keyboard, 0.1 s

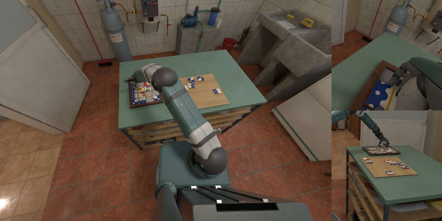R -273 700 649, -32 95 -6, -20 0 98, 29, tips 16 17 109, 16 77 108, 6 43 64. Base. Camera 723, 0 87 50, 100 0 0

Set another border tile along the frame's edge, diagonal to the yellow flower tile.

> f1 x15
